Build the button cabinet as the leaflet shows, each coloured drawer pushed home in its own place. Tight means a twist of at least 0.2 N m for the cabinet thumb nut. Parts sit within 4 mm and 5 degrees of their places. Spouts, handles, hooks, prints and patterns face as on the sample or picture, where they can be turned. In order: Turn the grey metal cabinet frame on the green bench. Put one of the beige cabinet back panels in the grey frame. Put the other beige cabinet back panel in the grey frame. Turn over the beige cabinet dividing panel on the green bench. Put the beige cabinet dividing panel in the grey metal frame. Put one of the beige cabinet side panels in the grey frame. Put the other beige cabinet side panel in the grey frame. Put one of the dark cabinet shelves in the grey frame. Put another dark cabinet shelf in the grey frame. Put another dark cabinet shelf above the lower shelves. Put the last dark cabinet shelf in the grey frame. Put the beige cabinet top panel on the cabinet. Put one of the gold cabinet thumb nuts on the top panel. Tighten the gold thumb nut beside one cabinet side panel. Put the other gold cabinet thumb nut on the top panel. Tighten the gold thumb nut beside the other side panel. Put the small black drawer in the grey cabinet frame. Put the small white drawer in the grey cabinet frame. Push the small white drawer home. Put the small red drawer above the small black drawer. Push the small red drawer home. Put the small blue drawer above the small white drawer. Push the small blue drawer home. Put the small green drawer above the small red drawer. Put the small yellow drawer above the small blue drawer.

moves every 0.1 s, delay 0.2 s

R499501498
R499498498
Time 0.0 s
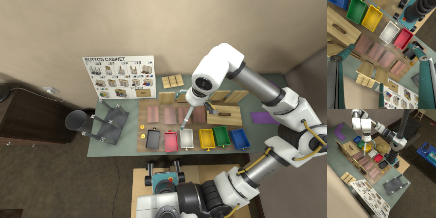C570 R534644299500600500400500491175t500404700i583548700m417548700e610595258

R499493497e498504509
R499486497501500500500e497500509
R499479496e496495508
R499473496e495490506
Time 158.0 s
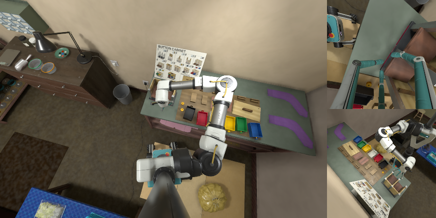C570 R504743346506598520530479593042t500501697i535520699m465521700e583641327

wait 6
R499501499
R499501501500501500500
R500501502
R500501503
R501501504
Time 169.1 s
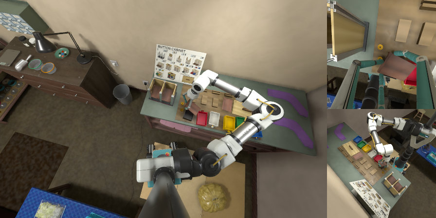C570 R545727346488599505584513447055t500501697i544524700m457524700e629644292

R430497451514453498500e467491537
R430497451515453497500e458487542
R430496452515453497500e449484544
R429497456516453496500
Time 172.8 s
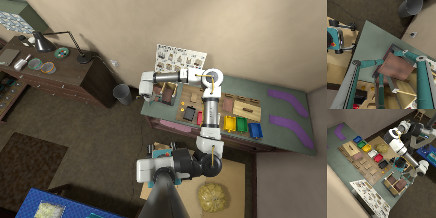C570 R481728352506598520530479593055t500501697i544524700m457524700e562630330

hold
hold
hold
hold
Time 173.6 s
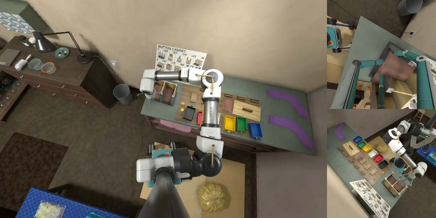C570 R482730357506598520530479593056t500501697i545525700m456525700e563632330

Ri496498500m503499500
Ri487495500m511495500
Ri492496500m507496500
Ri498499500m502499500
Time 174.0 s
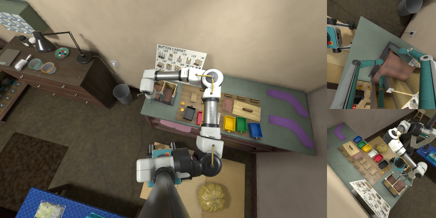C570 R482730357506598520530479593073t500500697i556531699m445532700e562632330

Ri502501500
Ri502501500
Rm499501500
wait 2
R497500493
R496500488
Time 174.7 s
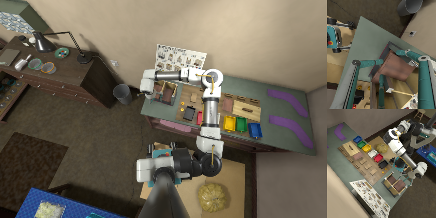C570 R482730357506598520530479593064t500500697i550529699m450529700e562632330

R494500483
R493500481
R494501484
R495501488
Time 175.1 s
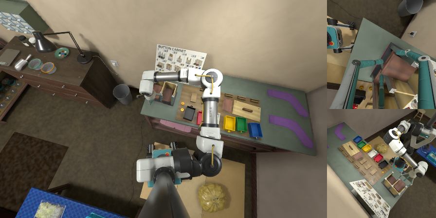C570 R481730354506598520530479593064t500500697i550529699m450529700e562631330

hold
R498500495
hold
hold
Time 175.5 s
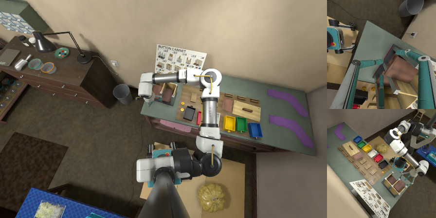C570 R480730350506598520530479593064t500500697i550529699m450529700e560631330

hold
hold
Ri486492500m515491500
hold
Ri489493500
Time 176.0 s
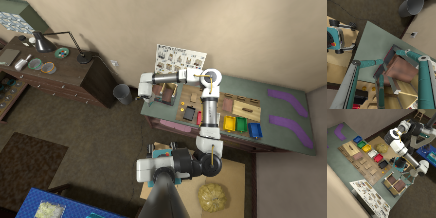C570 R480729350506598520530479593063t500500697i549528699m451529700e560631330

hold
hold
Ri499500500
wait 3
R500501502
R501501505
R502501507
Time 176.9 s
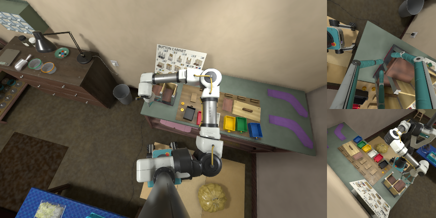C570 R480729350506598520530479593041t500500697i535520699m465520700e560631330

R502500508
R501500507
R501500506
hold
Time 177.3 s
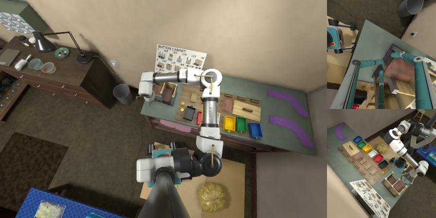C570 R480730352506598520530479593041t500500697i535520699m465520700e561631330

R500501501
hold
hold
hold
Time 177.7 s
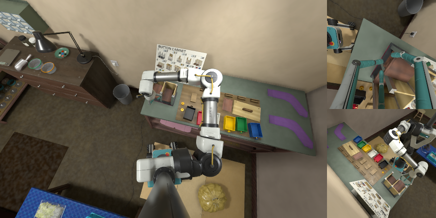C570 R481729354506598520530479593041t500500697i535520699m465520700e562632330

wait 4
R499501499
R499501500
R499501502
R500501503
R501500504
R501500505
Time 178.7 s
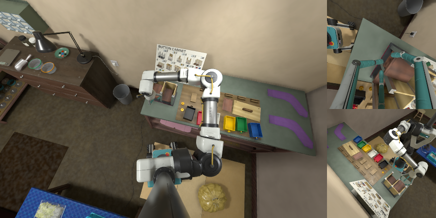C570 R481730355506598520530479593041t500500697i535520699m465520700e562632330

R501500505
R501501504
hold
hold
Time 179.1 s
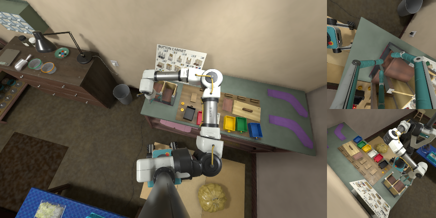C570 R481730357506598520530479593041t500500697i535520699m465520700e562632330

hold
hold
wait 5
R498498491500501500500
R501496482500503500500
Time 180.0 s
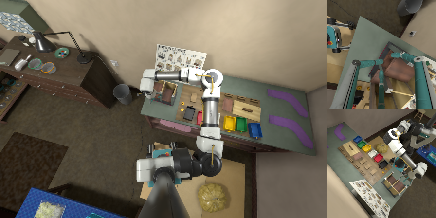C570 R482730357506598520530479593041t500500697i535520699m465520700e562632330

R516497471500509501500
R535500463499515503500
R553503456499521505500e553499489
R564504452498526506500e563501484
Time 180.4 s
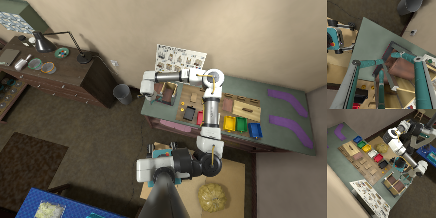C570 R484729352507598520535479591041t500500697i535520699m465520700e564631330

R571505454498530506500e571502478
R575506459497533506500
R579505471497537506500
R582506482497540506500
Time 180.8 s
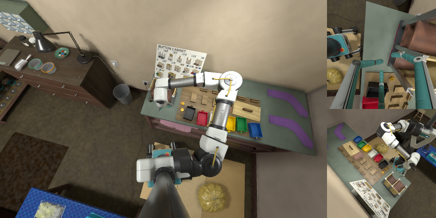C570 R505730338505598517561484578041t500500697i535520699m465520700e583630325

R584506496496544506500e581519448
R584506508496546506500
R583505518496547506500
R583505523496547505500
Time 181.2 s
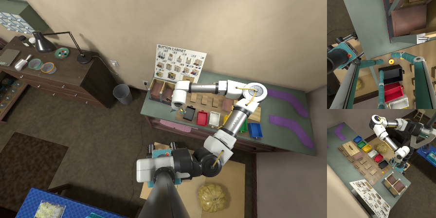C570 R530732333503599511589492544041t500500697i535520699m465520700e609633312

R582505526496547504500e541521452
R582506527496547503500e533518457
R582506527496547503500e524515464
R583506527495547502500
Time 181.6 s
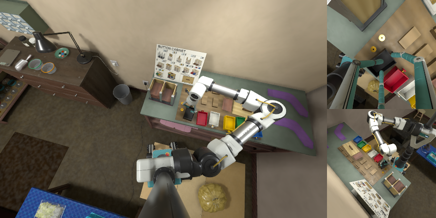C570 R556733341501600505600499494041t500500697i535520699m465520700e629641292

R583505527495547501500
R583505527495548501500
R582505527495548500500
R582505526495548499500e499504505
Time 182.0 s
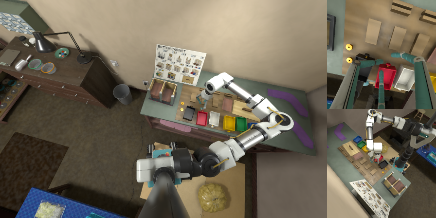C570 R579735348500600500587500451041t500500697i535520699m465520700e637645279

R583506525495547498500e495501513
R583506525495547498500e491499520
R583507524494546497500
R583507523494546496500
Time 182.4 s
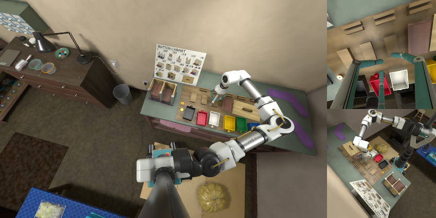C570 R608737358497600493544495411041t500500697i535520699m465520700e638648276

R582508520494545496500
R577508518495543495500
R561512513496534496500
R542517508497524496500
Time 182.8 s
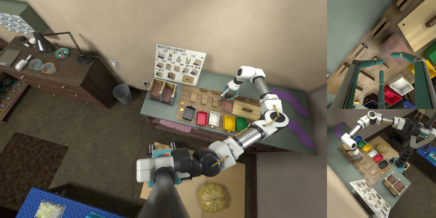C570 R635740366495599487495487401041t500500697i535520699m465520700e635648282

R522517503
R509513500
R502507498500502499500
hold
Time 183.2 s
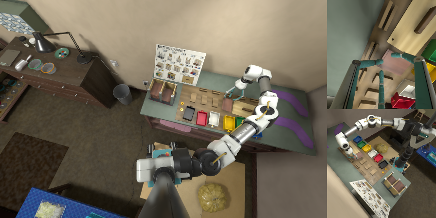C570 R648745369494599485469484406041t500500697i535520699m465520700e630652290

hold
hold
hold
hold
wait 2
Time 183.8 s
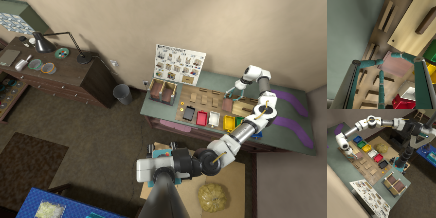C570 R649746369495599485468484406041t500500697i535520699m465520700e629653292

hold
Ri515509500m486508500
hold
Rm488507500
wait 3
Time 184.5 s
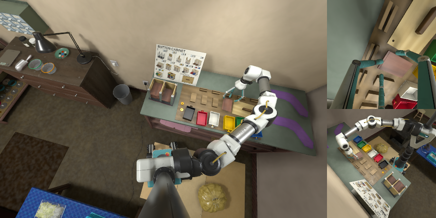C570 R649746369495599485468484406063t500500697i549529699m451528700e629653291

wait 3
R498504497
R497509497
R497514496
R497516496
R497513494
